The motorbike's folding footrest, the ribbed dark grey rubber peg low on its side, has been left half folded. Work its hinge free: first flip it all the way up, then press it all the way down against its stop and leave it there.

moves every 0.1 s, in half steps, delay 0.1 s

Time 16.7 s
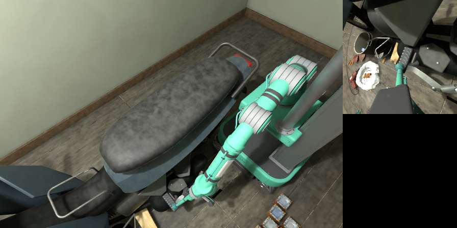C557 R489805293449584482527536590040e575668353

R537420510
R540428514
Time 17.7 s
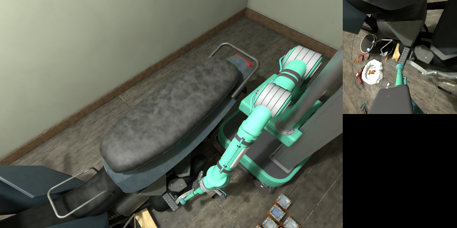C557 R499786296449584482527535590040e582649357

hold
hold
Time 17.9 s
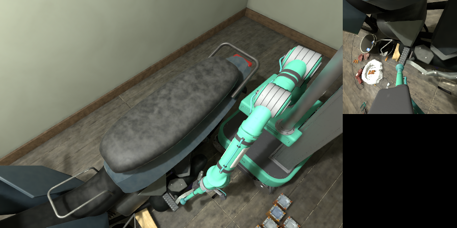C557 R499786296449584482527535590040e582649357

hold
hold
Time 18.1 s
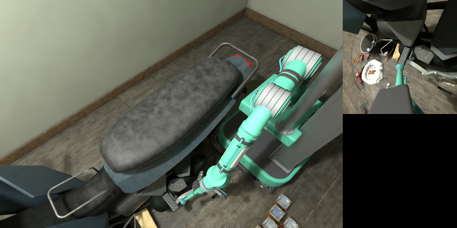C557 R499786296449584482527535590040e582649357

hold
hold
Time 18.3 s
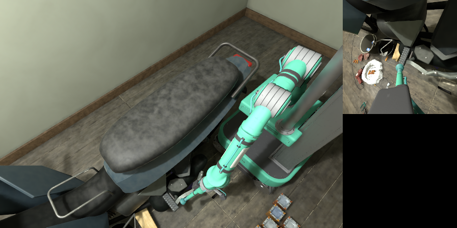C557 R499786296449584482527535590040e582649357

done
